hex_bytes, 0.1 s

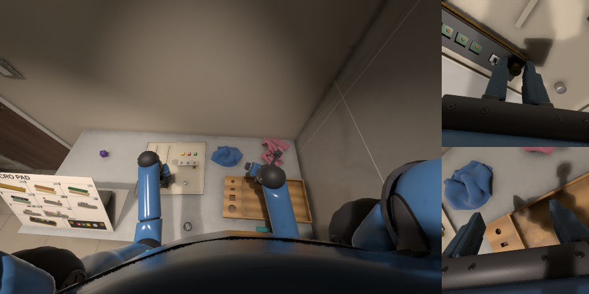R 163 678 310, 2 87 50, 92 18 -34, 94. L -281 797 304, 0 100 0, 91 0 41, 24. Base. Camera 840, 0 84 54, 100 0 0

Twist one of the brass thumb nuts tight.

8008008008008008000008008008048007FF6BDB0C800800800
